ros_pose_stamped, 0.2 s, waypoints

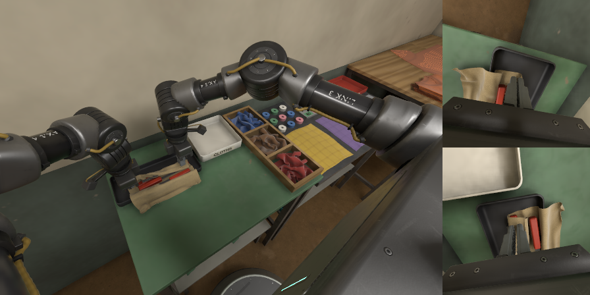R 598 -4 35, 0 0 -100, -100 3 0, 5. L 612 182 32, 17 0 -98, 98 -3 17, 2. Base. Camera 161 175 615, 52 -43 -74, -60 -80 5
right_pose: {position: {x: 0.5976, y: -0.0036, z: 0.0349}, orientation: {x: 0.695, y: -0.719, z: -0.001, w: 0.002}}
right_gripper: {position: 0.0052}
left_pose: {position: {x: 0.6115, y: 0.1823, z: 0.0322}, orientation: {x: 0.715, y: 0.693, z: 0.062, w: 0.061}}
left_gripper: {position: 0.0018}
base: {forward: 0.0000, left: 0.0000, turn_left: 0.000}

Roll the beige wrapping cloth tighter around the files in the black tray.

right_pose: {position: {x: 0.5973, y: -0.0034, z: 0.0332}, orientation: {x: 0.695, y: -0.719, z: 0.000, w: 0.003}}
right_gripper: {position: 0.0076}
left_pose: {position: {x: 0.6128, y: 0.1823, z: 0.0380}, orientation: {x: 0.716, y: 0.693, z: 0.059, w: 0.057}}
left_gripper: {position: 0.0044}
